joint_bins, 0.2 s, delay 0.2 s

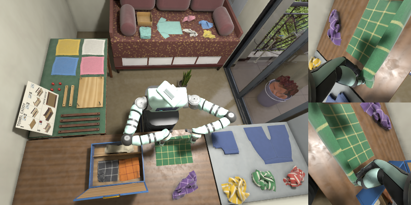R joints 96 46 -71 125 132 -124 130, 357 -79 134, -53 -26 -81, 83 7 -56, 0, tips 12 39 103, 22 39 105, 2 40 106. L joints 109 79 -94 137 120 -97 98, 357 220 133, -53 26 -81, -82 7 56, 0, tips 9 -34 105, 18 -41 105, 4 -44 107. Torso joints 164. Base. Camera 718 -289 1580, -44 13 -89, 10 99 9

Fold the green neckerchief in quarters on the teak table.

128 128 128 128 128 128 128 1 128 128 128 128 128 128 128 128 128 128 128 128 128 128 128 128 0 128 128 128 128 128 128 128 128 128 128 128 128 128
